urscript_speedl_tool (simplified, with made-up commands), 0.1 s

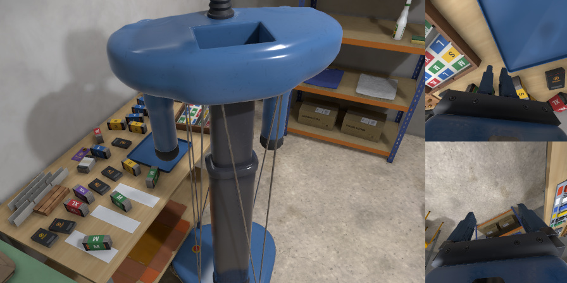R 273 898 1390, 5 95 32, -73 -18 66, 94. L -279 943 1324, -3 98 17, -87 6 -49, 18. Base. Camera 1040, -2 63 77, 100 3 0

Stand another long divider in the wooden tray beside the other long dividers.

right: speedl(in_tool([0.000, 0.000, 0.000, 0.00, 0.00, 0.00]), a=5)
right: rq_move(0)
left: speedl(in_tool([0.016, 0.306, -0.031, -0.10, -0.12, -1.34]), a=5)
left: rq_move(207)
set_base([0.000, 0.000, 0.00])
